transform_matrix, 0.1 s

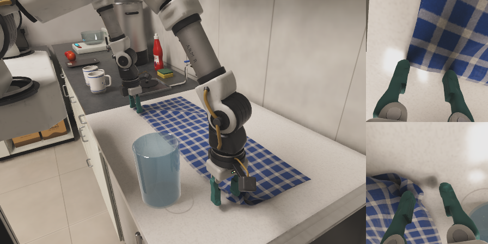R 415 -372 33, 0 0 -100, -100 -2 0, 36. L 413 202 23, 5 1 -100, 9 -100 0, 48. Camera 148 -701 430, 41 79 -47, 87 -48 -5
right matrix: 0.024 -1.000 0.002 0.415 -1.000 -0.024 0.004 -0.372 -0.004 -0.002 -1.000 0.033; gripper: 0.036
left matrix: 0.995 0.090 0.049 0.413 0.090 -0.996 0.007 0.202 0.050 -0.002 -0.999 0.023; gripper: 0.048

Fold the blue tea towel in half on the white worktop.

right matrix: 0.033 -0.999 -0.001 0.414 -0.999 -0.033 0.001 -0.372 -0.001 0.001 -1.000 0.081
left matrix: 0.995 0.090 0.050 0.412 0.090 -0.996 0.007 0.203 0.050 -0.002 -0.999 0.056
